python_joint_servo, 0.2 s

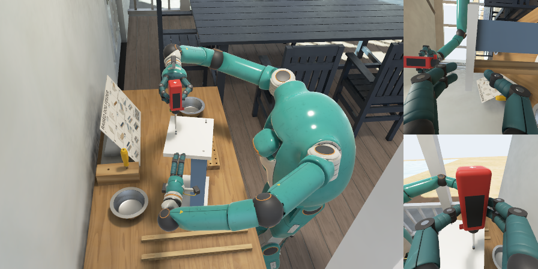R joints 89 56 -43 84 -36 56 -138, 509 -11 552, 1 98 -18, 100 0 2, 35, tips 0 -23 143, 12 29 147, -12 29 147. L joints 98 63 -107 69 25 84 66, 508 135 369, -22 -98 0, 0 0 -100, 49, tips 0 33 145, 12 -33 147, -12 -32 147. Torso joints 478. Base. Camera 566 958 1283, -11 -72 -68, -99 12 4
right.servo_j([1.548, 0.985, -0.744, 1.460, -0.636, 0.980, -2.410])
right.gripper.move(0.035)
right.move_thumb(0.000, -0.023, 0.143)
right.move_index(0.012, 0.029, 0.147)
right.move_middle(-0.012, 0.029, 0.147)
left.servo_j([1.707, 1.099, -1.865, 1.206, 0.436, 1.458, 1.160])
left.gripper.move(0.049)
left.move_thumb(0.000, 0.033, 0.145)
left.move_index(0.012, -0.033, 0.147)
left.move_middle(-0.012, -0.032, 0.147)
torso.move(0.478)
base.move(0.000, 0.000, 0.000)

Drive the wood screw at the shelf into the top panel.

right.servo_j([1.541, 0.983, -0.745, 1.467, -0.639, 0.974, -2.413])
right.gripper.move(0.020)
right.move_thumb(0.000, 0.012, 0.124)
right.move_index(0.012, -0.004, 0.134)
right.move_middle(-0.012, -0.003, 0.134)
left.servo_j([1.706, 1.098, -1.865, 1.205, 0.436, 1.459, 1.160])
left.move_middle(-0.012, -0.033, 0.147)
